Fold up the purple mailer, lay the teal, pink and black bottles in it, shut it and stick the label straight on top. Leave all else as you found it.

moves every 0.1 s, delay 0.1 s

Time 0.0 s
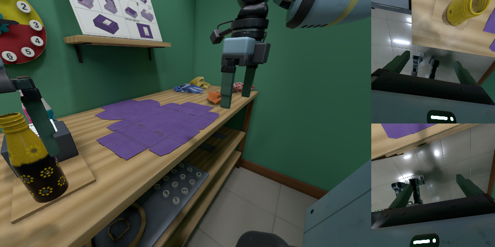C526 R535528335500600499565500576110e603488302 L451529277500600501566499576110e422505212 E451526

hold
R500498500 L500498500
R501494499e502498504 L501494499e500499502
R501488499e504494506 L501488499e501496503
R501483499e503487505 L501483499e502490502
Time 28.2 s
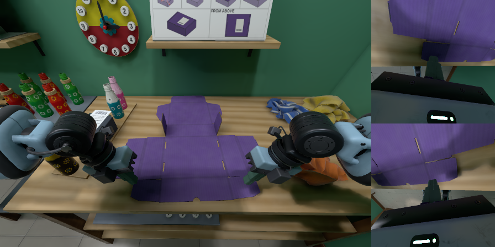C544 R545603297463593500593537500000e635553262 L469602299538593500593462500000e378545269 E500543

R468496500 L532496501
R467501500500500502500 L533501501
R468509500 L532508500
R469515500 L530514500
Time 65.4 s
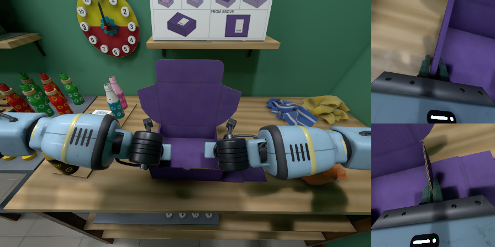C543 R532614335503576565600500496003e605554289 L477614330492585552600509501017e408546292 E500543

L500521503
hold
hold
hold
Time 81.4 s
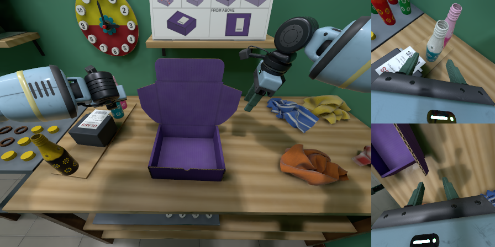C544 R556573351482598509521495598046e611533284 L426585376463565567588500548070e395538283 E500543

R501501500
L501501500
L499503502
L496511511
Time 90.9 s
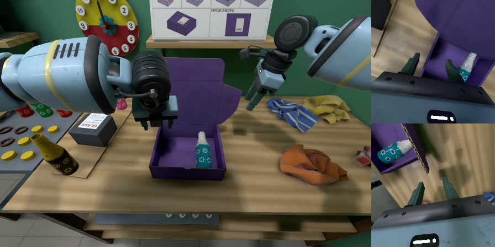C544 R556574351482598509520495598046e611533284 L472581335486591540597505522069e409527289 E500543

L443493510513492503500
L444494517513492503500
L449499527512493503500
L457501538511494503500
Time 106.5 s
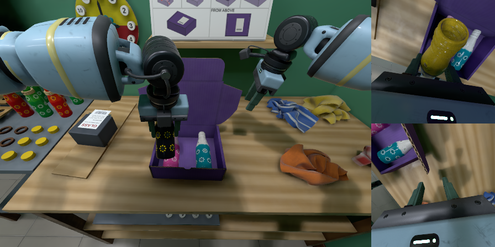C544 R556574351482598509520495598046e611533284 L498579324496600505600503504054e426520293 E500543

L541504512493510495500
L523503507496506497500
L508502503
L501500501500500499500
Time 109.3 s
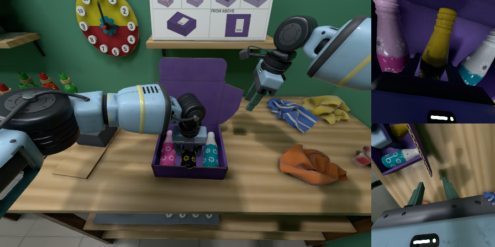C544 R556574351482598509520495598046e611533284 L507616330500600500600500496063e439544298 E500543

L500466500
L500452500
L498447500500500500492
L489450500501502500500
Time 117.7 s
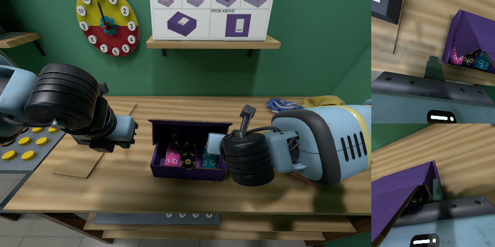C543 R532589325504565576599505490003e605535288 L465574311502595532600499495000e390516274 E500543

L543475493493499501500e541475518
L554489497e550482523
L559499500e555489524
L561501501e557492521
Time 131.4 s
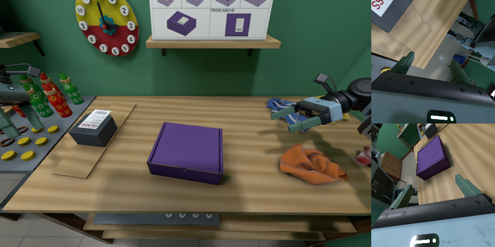C544 R578579334410543493512540591106e633564262 L396572318533586461534450420090e376523263 E500543

hold
hold
R500499499
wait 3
B500501499
B499504495
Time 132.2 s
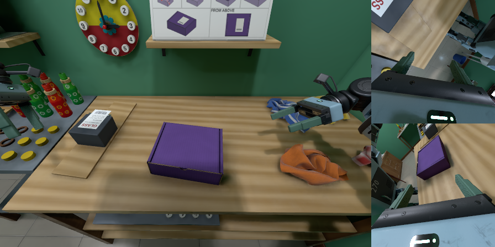C544 R578579334410543493512540591106e633564261 L396572318533586461534450420090e376523263 E500543

B498509490
B497514484
B496518478
B496522473
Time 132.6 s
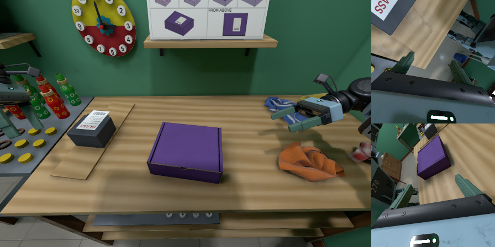C544 R578579334410543493512540591106e632564260 L396572318533586461534450420090e376523264 E500543

B495526469
B495529466
B494532462
B494534459
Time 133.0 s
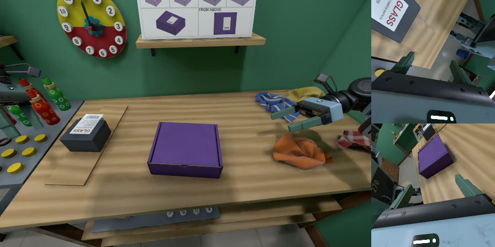C544 R578579334410543493512540591106e633564261 L396572318533586461534450420090e376523263 E500543

B493536456
B493538455
B493539454
B494538455
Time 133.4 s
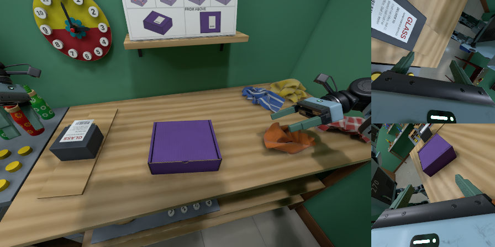C544 R578579334410543493512540591106e633564261 L396572318533586461534450420090e376523263 E500543

B494537455
B493537456
B493535458
B494533461
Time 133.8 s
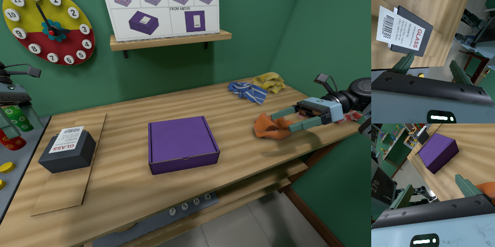C544 R578579334410543493512540591106e632564259 L396572318533586460534450420090e375523264 E500543

L500500500 B495529465
B495526469
B496523472
B496519477
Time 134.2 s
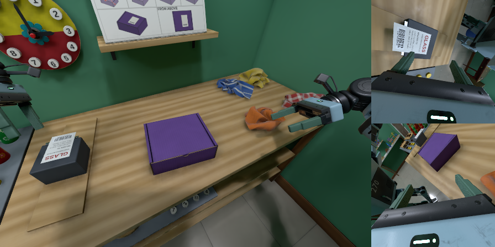C544 R578579334410543493512540591106e632564260 L396572318533586460534450420090e376523264 E500543

B497514483
B498510488
B499505493
hold
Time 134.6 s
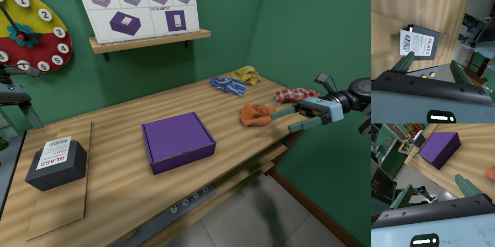C544 R578579334410543493512540591106e633564261 L396572318533586460534450420090e376523263 E500543

hold
hold
hold
hold
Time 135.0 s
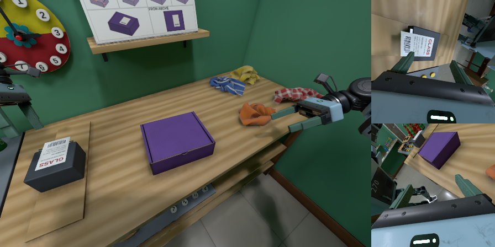C544 R578579334410543493512540591106e633564261 L396572318533586461534450420090e376523263 E500543

L497514507
L495528514
L494536517499499500500
L495537515
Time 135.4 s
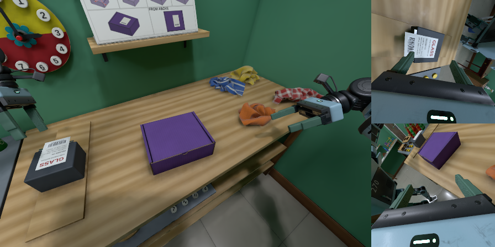C544 R578579334410543493512540591106e633564261 L395580322533586460534450421090e379528268 E500543

L500535506
L505531497
L508526492
L508521491
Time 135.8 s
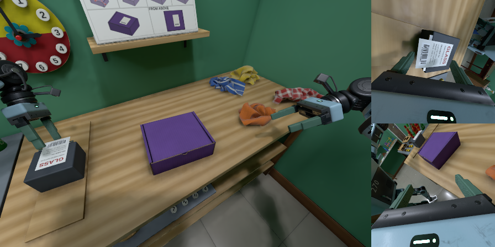C544 R578579334410543493512540591106e633564261 L395594323533585460535449421090e379533269 E500543

L505508493
L502493496
L501485499
L501484500500500500495
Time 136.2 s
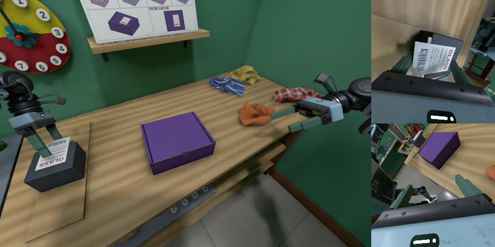C544 R578579334410543493512540591106e633564261 L397596321533586460535450421090e377533267 E500543

L500486501
L499490501500500500495
L499493503
L499496504500500500495
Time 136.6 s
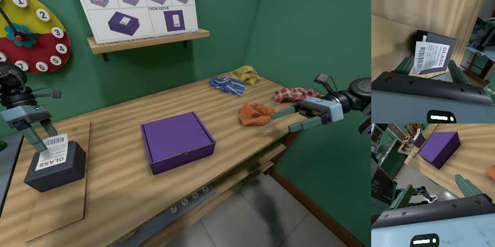C544 R578579334410543493512540591106e633564261 L397591321533586461535450421081e378531267 E500543

L498499505
L497503506500500500495
L496505508
L497505508500500500495
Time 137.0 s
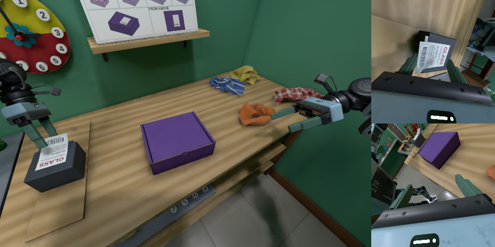C544 R578579334410543493512540591106e633564261 L396591324533586461535450421071e380532270 E500543

L498503506
L499502503500500500495
hold
L499500500500500500495
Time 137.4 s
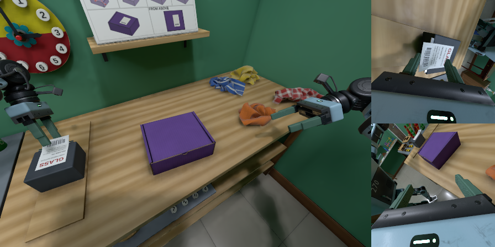C544 R578579334410543493512540591106e633564261 L395592326533586461535450421061e381533272 E500543

hold
L500500500500500500495
hold
L500500499500500500495
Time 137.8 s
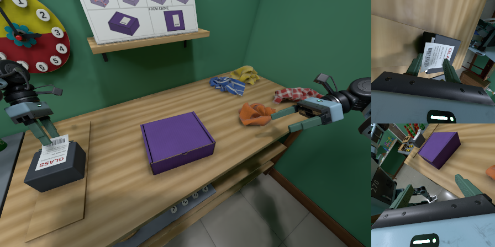C544 R578579334410543493512540591106e633564261 L395592326533586461535450421051e381533272 E500543

hold
L501501498500500500495
hold
L501502498499500500495
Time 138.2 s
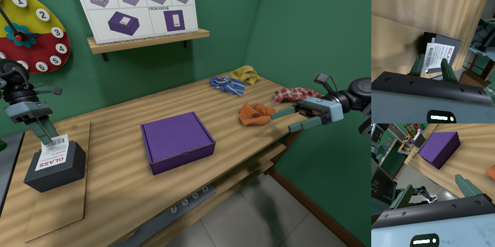C544 R578579334410543493512540591106e633564261 L395591326533586462535451420042e381533271 E500543

hold
L501502497499500500495
hold
L501502497499500499495
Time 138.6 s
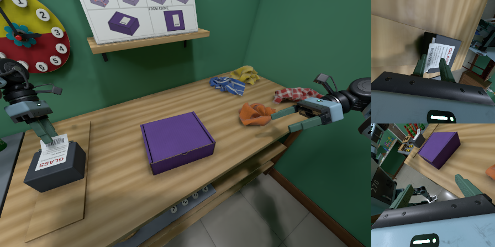C544 R578579334410543493512540591106e633564261 L395591326532586462536451420033e381532271 E500543

hold
L501503497498500500495
hold
L501504497499500500495
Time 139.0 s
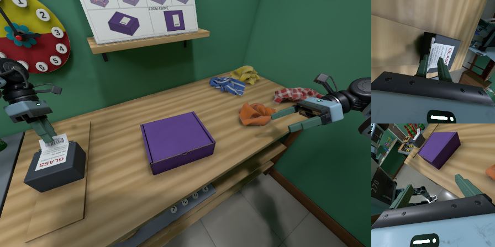C544 R578579334410543493512540591106e633564261 L395591326532586461535451421024e382532272 E500543

hold
L501503497499500499495
hold
L501504498499499500495
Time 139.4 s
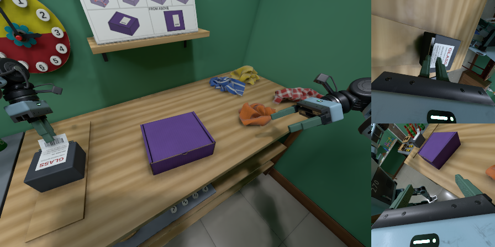C544 R578579334410543493512540591106e633564261 L395591326533586461535450421014e382532272 E500543

hold
L500502499500500499497
Le501497500
L500498499500500500540
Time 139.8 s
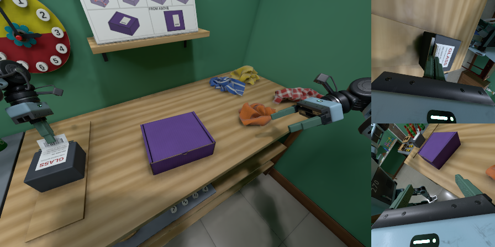C544 R578579334410543493512540591106e633564261 L395592326533586461535450421001e381532272 E500543

L502494497500500500540
L503492495500500500540
L503494493500500500529
L503498494500500500493
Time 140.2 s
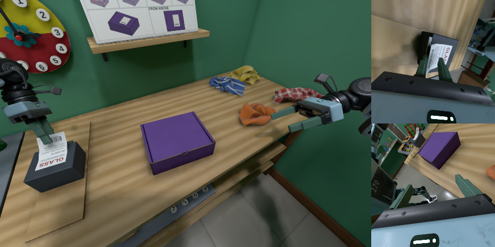C544 R578579334410543493512540591106e633564261 L396590324533586461535450421047e380530269 E500543

L501502499
L498504503500500500467
L497506506
L497505507500500500487
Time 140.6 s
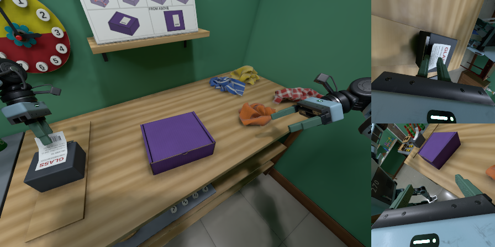C544 R578579334410543493512540591106e633564261 L395591324533586461535450421007e380531270 E500543

L498503505
hold
L500501501
hold
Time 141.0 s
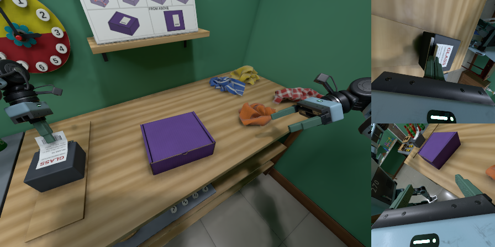C544 R578579334410543493512540591106e633564261 L395592326533586461535450421000e381532272 E500543

hold
L500497500
L500493499
L501489498
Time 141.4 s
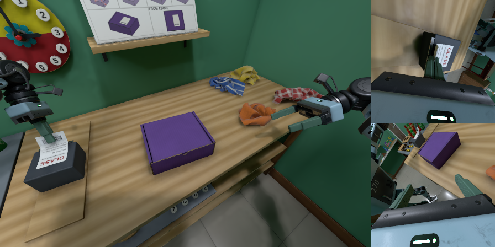C544 R578579334410543493512540591106e633564261 L395591326533586461535450421000e381531271 E500543

L502485496
L503478492
L505473489
L507468485
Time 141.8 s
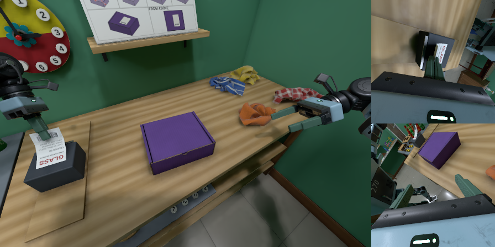C544 R578579334410543493512540591106e633564261 L396582323533586461535450421000e379527267 E500543

L511467483500503500500
L525475493502517500500
L541484506504533501500e524483521
L550490514506542501500e533484529
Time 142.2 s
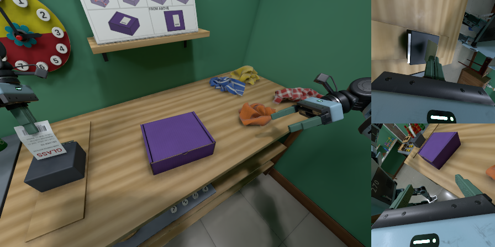C543 R578579334410543493512540591106e633564262 L404572319526587458521453415000e381521268 E500543

L552491515507544500500e535485527
L551493513507545498500
L550494512507545497500
L550496512506544496500
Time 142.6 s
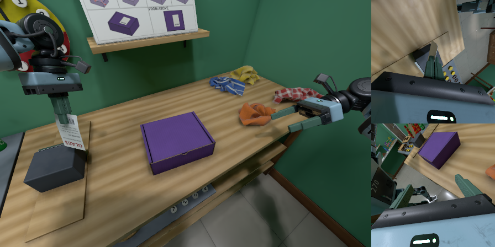C544 R578579334410543493512540591106e633564261 L426568325498591460463462415000e396516279 E500543

L550496513504545496500
L549498513502545497500
L550499512501545498500e542495517
L550501512500544500500e545495515
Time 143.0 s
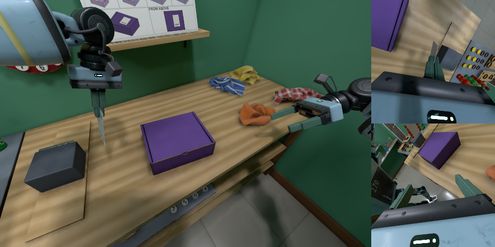C544 R578579334410543493512540591106e633564261 L448567330479594473416468456000e412514287 E500543

L549502512500544502500e546498514
L549504512500545506500e547500511
L548506512501544508500e547498507
L548507511504544510500
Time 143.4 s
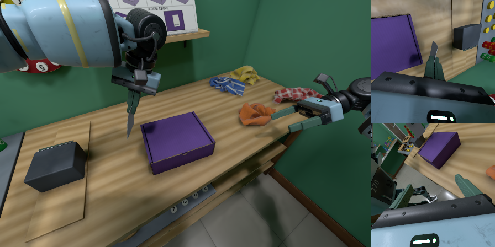C544 R578579334410543493512540591106e633564261 L472568336459591496411461524000e433513291 E500543

L546507511507543512500
L544509510510542513500
L542510509512540513500
L538510508513536511500
